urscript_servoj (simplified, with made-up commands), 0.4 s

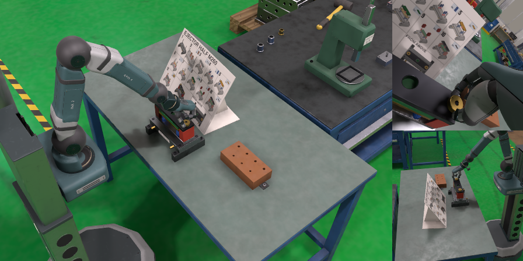R joints 11 8 134 1 0, 502 -70 173, 0 0 -100, 98 -19 0, 6, tips 0 31 122, 20 62 124, 6 43 72. Torso joints 644. Base. Camera -210 -1077 1411, 42 55 -72, 79 -61 -1
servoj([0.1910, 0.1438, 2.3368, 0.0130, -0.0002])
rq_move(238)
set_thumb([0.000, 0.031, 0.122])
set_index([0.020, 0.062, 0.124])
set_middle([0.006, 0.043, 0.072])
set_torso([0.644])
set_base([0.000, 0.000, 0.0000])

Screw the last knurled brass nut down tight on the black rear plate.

servoj([0.2022, 0.1412, 2.3362, 0.0178, -0.0008])
rq_move(219)
set_thumb([0.017, 0.026, 0.124])
set_index([0.015, 0.069, 0.125])
set_middle([0.006, 0.043, 0.071])
